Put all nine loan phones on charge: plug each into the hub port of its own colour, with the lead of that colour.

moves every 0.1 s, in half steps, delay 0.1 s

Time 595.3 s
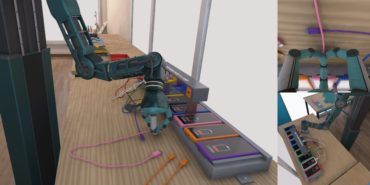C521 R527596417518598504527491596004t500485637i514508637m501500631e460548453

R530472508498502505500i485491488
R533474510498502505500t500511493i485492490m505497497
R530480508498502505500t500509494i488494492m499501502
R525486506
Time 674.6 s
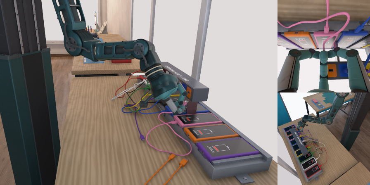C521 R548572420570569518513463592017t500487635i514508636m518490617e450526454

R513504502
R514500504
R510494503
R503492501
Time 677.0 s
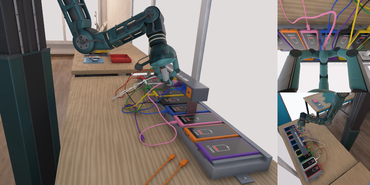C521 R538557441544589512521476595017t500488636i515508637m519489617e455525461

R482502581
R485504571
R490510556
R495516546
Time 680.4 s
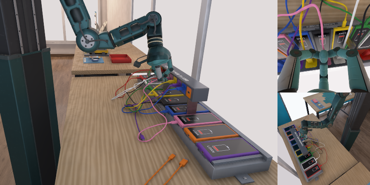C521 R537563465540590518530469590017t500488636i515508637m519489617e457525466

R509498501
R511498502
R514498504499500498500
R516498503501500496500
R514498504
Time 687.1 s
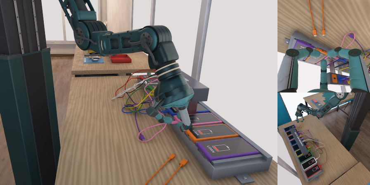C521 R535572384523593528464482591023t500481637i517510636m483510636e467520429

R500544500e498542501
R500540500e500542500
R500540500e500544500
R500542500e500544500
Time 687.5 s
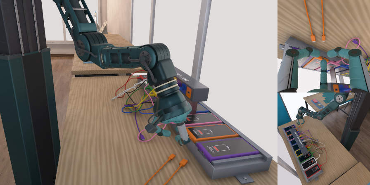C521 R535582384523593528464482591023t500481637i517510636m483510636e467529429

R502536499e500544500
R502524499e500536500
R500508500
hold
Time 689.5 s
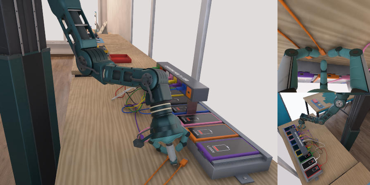C521 R535598387531593519494482598026t500479636i519511636m482511636e465539434

R494488494500476500500
R497478492500482500500
R499474498500488500500
R500482500
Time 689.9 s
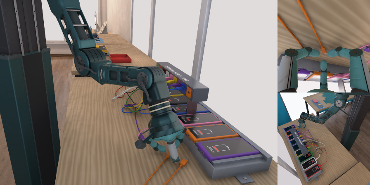C521 R534594386528593523480482596026t500479636i519511636m482511636e464539433

R500492500500498500500
hold
hold
R500502500
hold
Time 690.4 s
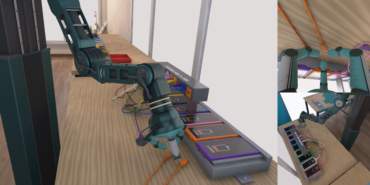C521 R534593386527593523479482596026t500479636i519511636m482511636e464539433

hold
hold
R500502500500492500500t500502500i499499500m501499500
R497502499500486500500t500504498i495497497m505497497
R497504497500478500500t500502499i498499499m501499499
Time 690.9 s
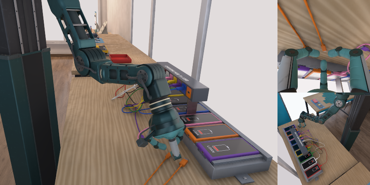C521 R534593386526593524474482595023t500480636i517510636m483510636e464539432

R495506498500472500500t500500501i500500501m500500501
R495508498500472500500t500499501
R495510498500478500500t500499501
R497516499500488500500
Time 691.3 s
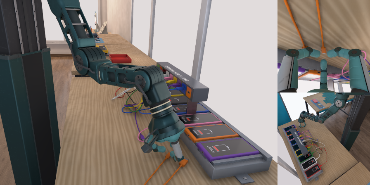C521 R532595385521593529458482589023t500481636i517510637m483510637e465537430

R500518500
R501514502
hold
hold
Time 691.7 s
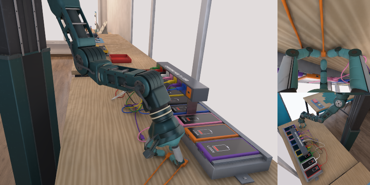C521 R532598385521593529456482588023t500481637i517510637m483510637e465537429

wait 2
Rt500505500i495497500m505497500
R501502502
Rt500505500
Rt500504500i495497500m505497500
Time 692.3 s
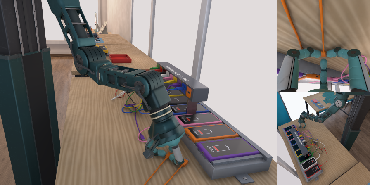C521 R532598386521593529456482588015t500484637i514508637m487508637e465537430

Rt500499500i500500499m505497500
Ri500500499
Rm505497500
Rm505497500
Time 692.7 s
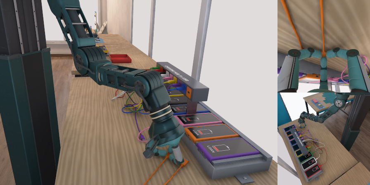C521 R533598386521593529456482588011t500484637i514508637m492505636e465537430

R500504500497498503500
R499508498491498505500t500504498i496497497m503498497
R500510500488500508500t500507495i491495494m506497494
R500512500487500511500t500510494i488493491m508495492
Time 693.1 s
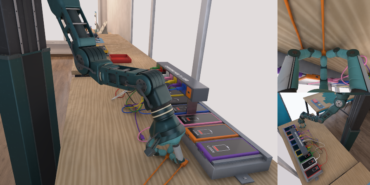C521 R533598386518595524456485589007t500485636i514508636m496502633e466537431

R500512500485500512500i488493492m506496496
R500510500486500509500t500509495m504498498
R500506500492500507500
R497502499
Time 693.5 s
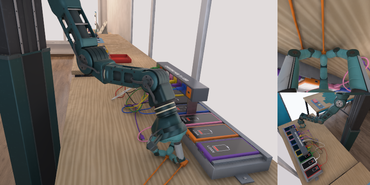C521 R533599385512598516457491590006t500485636i514508636m502499630e467538433

R499496498
R499490498
R500484500t500508495i490494493m499501501
R500484500t500505496i493496495m496502503
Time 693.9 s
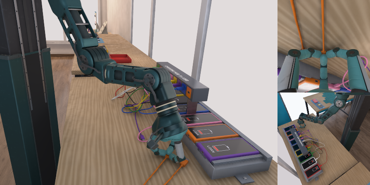C521 R532597385511598516457490590006t500485637i513508637m502499629e467538433

R500490500t500504497i494497497m495503504
Ri494497496
hold
Rt500505496i493496495m500500499
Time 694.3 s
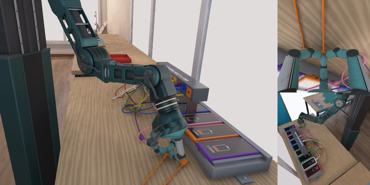C521 R532596385511598516457490590005t500485637i513508637m498501632e467538433

Rt500506496i492495494m502499498
Ri491495494
Rt500504497i494497496m499501501
R500506500m498501502
R500512500
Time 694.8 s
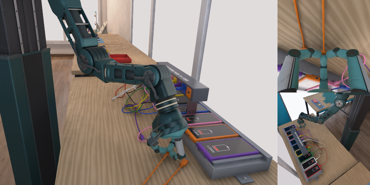C521 R532596385511598516457490590005t500485637i513508637m499501631e467538433

R498514501
R500514500t500505497i494496496
Rt500506496i492496494m501499499
R500504500i491495494m502499499
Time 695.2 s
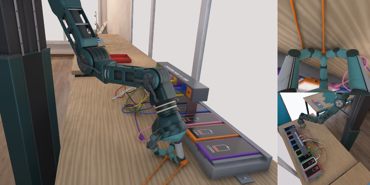C521 R533599385511598516457490590006t500485637i514508637m498501632e467538433

Rt500507495i490494493m503498498
Rm501499499
Rt500506497i492496495
Rt500502499i497498498
Rt500499500i501500500m499501501
R497504499500500500500t500498500i501501500m498501501
R496506499
R496506499
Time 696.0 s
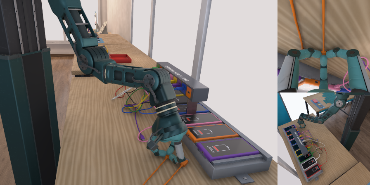C521 R532599385511598516457491590006t500484636i514508636m499501631e467538433

R497508499
Ri502501501m498501501
hold
hold
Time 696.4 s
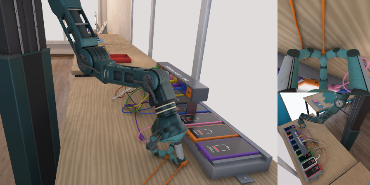C521 R532599385511598516457491590007t500484636i514508636m498501631e467538433

Rt500500501i497498501m498501506
hold
Ri500500501m495503505
Rt500504498i497498497m499501502
Rt500507495i493496493m502499498
Rt500509494i490494492m505497497
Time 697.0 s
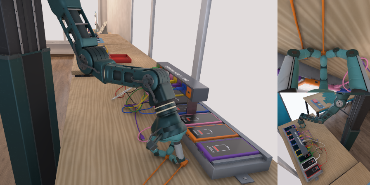C521 R532599385511598515457491590006t500484637i513508636m498501631e467538433

hold
Rt500509495m504498499
hold
hold
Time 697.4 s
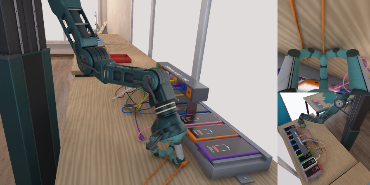C521 R532599385511598515457491590006t500484636i513508636m503498629e467538433

hold
R498508501500498500500
R498506501
R498504501
R498498501
R498492501
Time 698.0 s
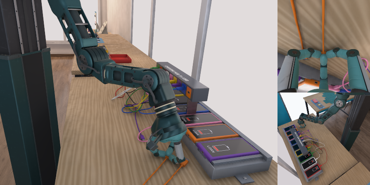C521 R532599385511598515456491589006t500485636i513508636m503498630e466538433

R500486500
R500484500t500507495i490495493m499500500
R500486500t500505497i493497496m496502503
Rt500504497i495498497
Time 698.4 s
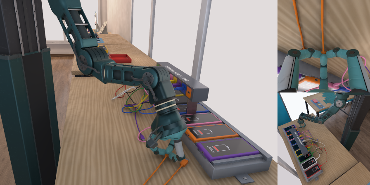C521 R532596385511598515456491589006t500485637i513508636m502499630e466538433

Ri495498497m496502503
Ri494497496m498501501
Rt500505497i493497496m501500500
Rt500506496i492497495m502499498
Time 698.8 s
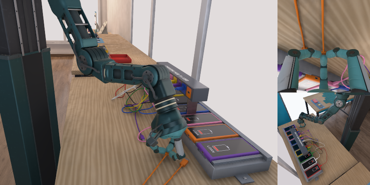C521 R532596385511598516456491589005t500485636i514508637m499500632e466538433

Ri492496495m501499499
Ri492496495
R503498501500510500500i491496494
R504492505502526499500t500507496i490496494m501499500
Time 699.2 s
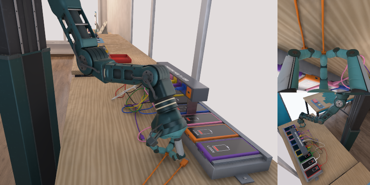C521 R532596385511598515456491590004t500485636i514508637m500500631e466538433

R508486510502544499500t500507495i490496493m502499499
R509482514504560499500i490496493
R512480515504568499500t500508494i489495492m502499498
R512480515504570499500t500509494i487494491m503498497
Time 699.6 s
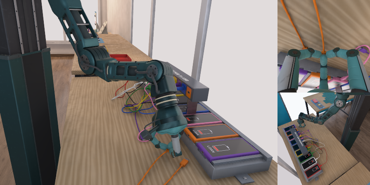C521 R534593387517598513489489599005t500485636i514508637m501499631e469538436

R511482513502560499500t500511492i485493489m505497495
R509486507502544499500t500512491i483492487m506497494
R506492504502526499500t500514490i481491486m506497495
R503498503500512500500t500511493i485494490m500500501
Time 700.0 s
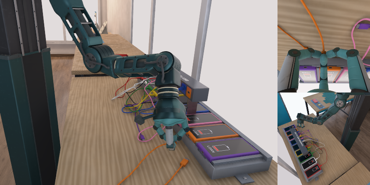C521 R536589389522597506527488595009t500485636i514508637m506497626e472536437

Rt500507495i490496493m494503506
Ri490496493
Ri489496493
Ri490496493m498501502
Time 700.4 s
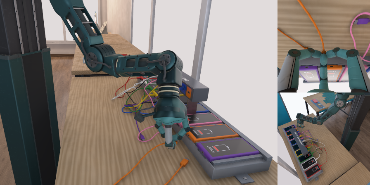C521 R536589389522597506530488595006t500485637i514508637m503498629e472536437

Ri489496493
Ri489496493
Ri489497493
R505498507501500502500i489496493
R516498522501500504500i489496493
R529498534500500506500i489497493
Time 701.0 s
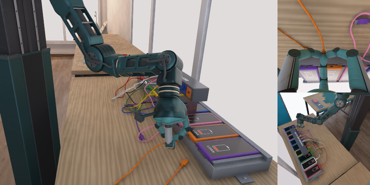C521 R537589390521598506530488595006t500485637i513508637m502499630e474535437

R533498539501500508500i489497492
R533498533500502506500i489497493
R529498522i489497493
R523498511i489497493
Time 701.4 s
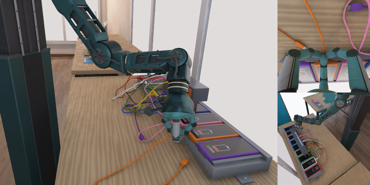C521 R543589397517598506531489594006t500485637i513508637m502499630e480531439

R517500505i489497493
R511500502i489497493
Ri489497493
Rt500508494i488496492m501500499
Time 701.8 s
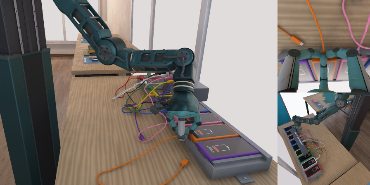C521 R546589398517598506531489594006t500485637i513508637m502499630e482530439

Rt500510493i486495490m503498498
R503500501t500511492i484494488m504497496
Rt500513490i482493486m505497495
Rt500514489i480492484m506497494
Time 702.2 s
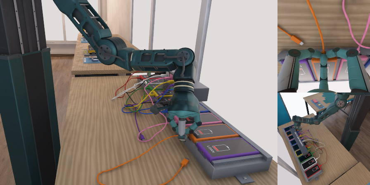C521 R546589398517598506531489594008t500485637i513508637m505497628e482530439

Rt500518485i476489478m508495492
Rt500519485i475489477
R504500501t500521484i473488476m506497496
R505500502i473488476m503498500
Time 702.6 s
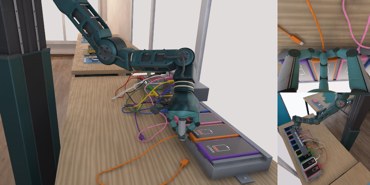C521 R546589398517598506531489594013t500485637i514508637m513493620e482529439

R507498502i473488476m501499501
R508500504t500521483i473488475
Ri473488475
Ri473488475
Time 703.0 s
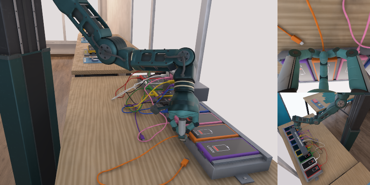C521 R546589398517598506532489594015t500486637i514508637m514492621e483529439

Ri472488475
Ri472488475
Ri472488475
R507498502t500521481i472487473m501500499
R510498503i471487473
R511498502t501522481i471487473
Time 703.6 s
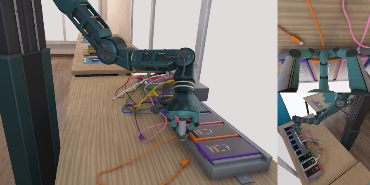C521 R546589398517598506532489594015t500486637i514508638m515492620e483529439

R514498504i471487473
R516498503i471487473
R517498505i471487472
R517500505i471487472
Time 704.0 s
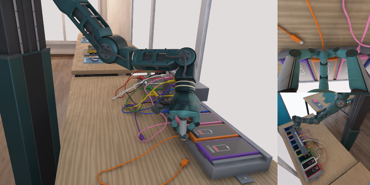C521 R547589398516598506532489594015t500486638i514508638m515491620e484528439

R517498505i471487472
R514498504i470487472
Rt501521481i471488472
R505498502t501521481i470487472
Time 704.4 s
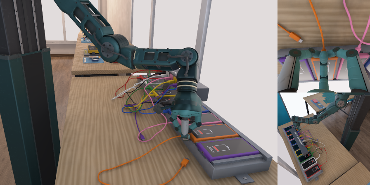C521 R548589399516598506532489594015t500486638i514508638m515491620e485527439

R497498499t501521481i470488472
R493500498t501521481i470488472
Rt501521481i471488472
Rt501518484i474490477m497502503
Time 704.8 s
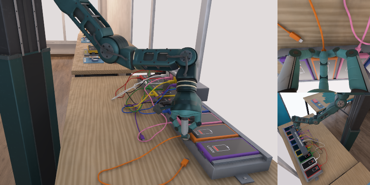C521 R548589399517598506531489594015t500486638i514508638m515491620e483529439

Rt501515487i477493482m494503506
Rt501513490i479494485m492504508
R498500501t500507495i489497493m498501502
R500500500t500501500i499500500m504498496
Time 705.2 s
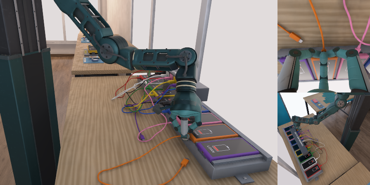C521 R548589399517598506531489594011t500486638i514508638m509495626e483528439

R502500499t500499500i501500500m505497494
R500500500501500496500t500498500i502501500m502499496
R493496498502500489500t500497500i502501500
R479488495505500483500t500497500i503502500m498501500
